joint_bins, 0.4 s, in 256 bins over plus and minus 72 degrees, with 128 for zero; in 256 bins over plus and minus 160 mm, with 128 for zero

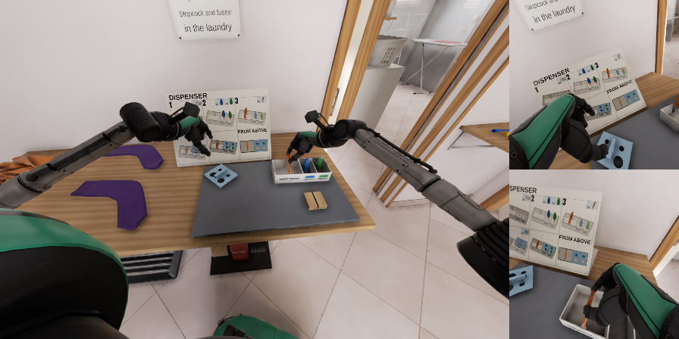R joints 74 12 -68 60 79 -49 26, 618 96 107, -21 49 -85, 92 39 -1, 16, tips 15 25 124, 15 66 125, 7 45 63, -10 42 56, -22 41 51. L joints -9 72 19 127 48 -59 64, 496 345 184, 33 -24 -91, -89 -39 -22, 39, tips 15 -9 124, 15 -84 126, 6 -44 74, -10 -40 66, -22 -39 60. Torso joints 286. Base. Head 21 38. Camera 117 31 488, 69 28 -67, 36 -93 -3

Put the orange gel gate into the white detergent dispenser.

127 127 128 127 128 129 127 2 128 128 128 128 128 128 128 128 128 128 128 128 128 128 128 128 128 128 128 128 128 128 105 128 128 128 128 128 128 128 128 128 128 128 128 128 128 128 128 128 128 128 128 128
